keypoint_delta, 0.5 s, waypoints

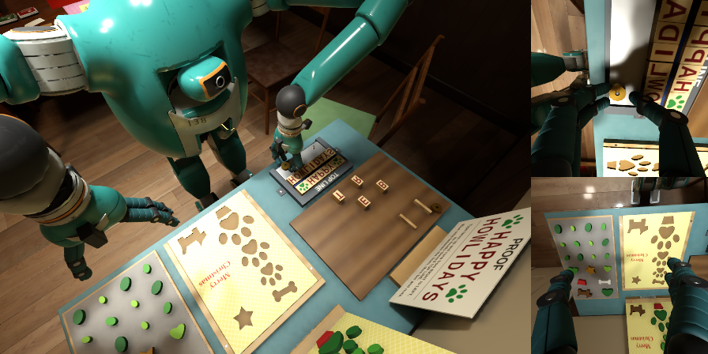R -233 399 127, 0 100 0, 78 0 63, 126, tips 0 -75 146, 12 74 147, -12 74 147. L 46 621 435, -1 100 -1, 64 0 -77, 26, tips 0 22 146, 12 -21 147, -12 -21 147. Base. Camera 664, -2 85 53, 100 3 0

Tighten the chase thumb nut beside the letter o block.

R500501500499500501499500501 L500506501494500530506500474t500494500i500505500m500506500 B500500500
